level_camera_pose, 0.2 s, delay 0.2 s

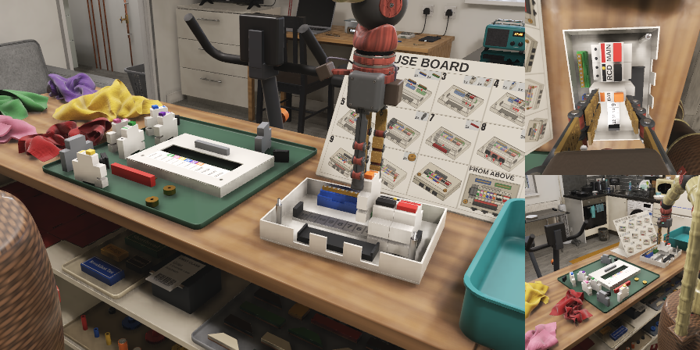R 171 357 788, 0 100 1, -47 1 -88, 44. Base. Camera 480, 0 42 91, 100 0 0
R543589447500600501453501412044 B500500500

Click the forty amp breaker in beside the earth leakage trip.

R543593447500600500452500412030
